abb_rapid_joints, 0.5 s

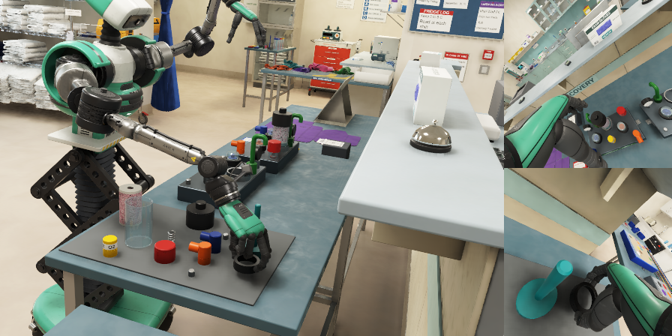R joints 86 52 -96 45 79 -42 27, 651 -537 36, 0 0 -100, 90 -43 0, 52, tips 15 13 124, 24 79 125, 6 80 125, -10 40 64, -21 39 57. L joints 117 60 -59 107 87 -108 44, 427 252 447, 0 0 -100, -100 0 0, 96, tips 15 12 123, 21 -106 124, 4 -106 125, -13 -107 122, -28 -104 102. Torso joints 274. Base. Camera 818 -1459 575, -18 93 -33, 97 21 8
T_ROB_R: MoveAbsJ [86.3,52.3,-96.0,45.1,79.3,-42.1,26.6], vmax, fine, tool0;
T_ROB_R: g_MoveTo 52.1;
T_ROB_R: Set_thumb [15.2,12.7,124.3];
T_ROB_R: Set_index [23.9,79.4,125.4];
T_ROB_R: Set_middle [6.2,80.2,125.3];
T_ROB_R: Set_ring [-9.6,40.2,63.6];
T_ROB_R: Set_little [-21.0,39.2,56.9];
T_ROB_L: MoveAbsJ [116.7,60.2,-59.4,106.8,87.0,-108.5,43.9], vmax, fine, tool0;
T_ROB_L: g_MoveTo 96.0;
T_ROB_L: Set_thumb [15.1,12.0,123.1];
T_ROB_L: Set_index [21.1,-105.7,124.2];
T_ROB_L: Set_middle [4.0,-106.2,125.3];
T_ROB_L: Set_ring [-12.5,-106.9,121.5];
T_ROB_L: Set_little [-28.1,-104.4,102.2];
Set_torso [273.8];
Set_base [0.0,0.0,0.0];

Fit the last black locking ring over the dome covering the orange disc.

T_ROB_R: MoveAbsJ [96.1,60.4,-90.7,56.3,87.5,-53.3,5.0], vmax, fine, tool0;
T_ROB_R: g_MoveTo 37.1;
T_ROB_R: Set_thumb [16.0,34.2,121.3];
T_ROB_R: Set_index [23.0,68.5,124.5];
T_ROB_R: Set_middle [6.2,68.3,123.3];
T_ROB_R: Set_ring [-9.5,40.1,59.0];
T_ROB_R: Set_little [-20.6,39.3,53.2];
T_ROB_L: MoveAbsJ [116.8,60.2,-59.4,106.7,87.0,-108.6,43.9], vmax, fine, tool0;
Set_base [-0.1,0.1,0.0];
